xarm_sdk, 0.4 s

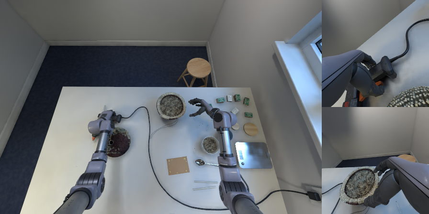R 510 -193 943, 1 74 -67, 99 -9 -8, 77, tips 15 1 125, 25 93 126, 5 93 126, -15 93 122, -37 91 108. L 492 360 769, 0 0 -100, -100 0 0, 53, tips 15 -13 124, 23 -80 125, 5 -80 125, -14 -81 122, -37 -88 109. Base. Head 0 68. Camera 217 0 1697, 37 0 -93, 0 -100 0
right.set_servo_cartesian([509.6, -192.6, 943.4, -173.0, -47.7, 79.8])
right.set_gripper_position(682)
right.move_thumb(15.2, 0.7, 124.6)
right.move_index(24.7, 92.8, 125.8)
right.move_middle(5.0, 92.5, 125.5)
right.move_ring(-14.9, 92.6, 121.8)
right.move_little(-37.3, 90.9, 108.4)
left.set_servo_cartesian([492.1, 360.2, 769.1, 179.9, 0.2, -90.0])
left.set_gripper_position(465)
left.move_thumb(14.6, -12.6, 124.3)
left.move_index(23.5, -80.0, 125.3)
left.move_middle(5.0, -80.2, 124.8)
left.move_ring(-13.8, -80.9, 121.7)
left.move_little(-36.8, -88.4, 109.2)
base.move(0.0, 0.0, 0.0)
head.move(-0.1, 68.1)

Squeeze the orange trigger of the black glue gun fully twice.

right.set_servo_cartesian([509.8, -192.4, 943.2, -173.0, -47.7, 79.8])
right.set_gripper_position(685)
right.move_thumb(14.9, 1.0, 124.8)
right.move_index(24.3, 92.4, 125.7)
right.move_middle(5.0, 92.4, 125.5)
right.move_ring(-14.9, 92.3, 121.8)
right.move_little(-37.3, 91.9, 108.3)
left.set_servo_cartesian([496.1, 360.2, 769.9, 179.9, 0.1, -90.0])
left.set_gripper_position(0)
left.move_thumb(18.6, -53.6, 112.3)
left.move_index(21.5, -56.0, 120.3)
left.move_middle(5.0, -64.7, 122.0)
left.move_ring(-13.7, -74.9, 120.8)
left.move_little(-33.1, -71.6, 109.7)
